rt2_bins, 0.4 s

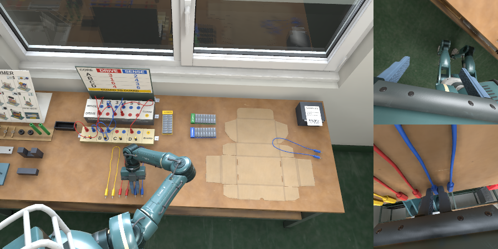R 296 -262 776, -64 20 -74, -30 -95 0, 13. L 225 271 1116, 0 0 -100, 0 -100 0, 110. Base. Camera -117 -360 2196, 42 -16 -89, -34 -94 1

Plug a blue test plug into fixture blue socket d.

0 134 126 143 116 107 122 255 128 128 128 128 128 128 0 128 128 128
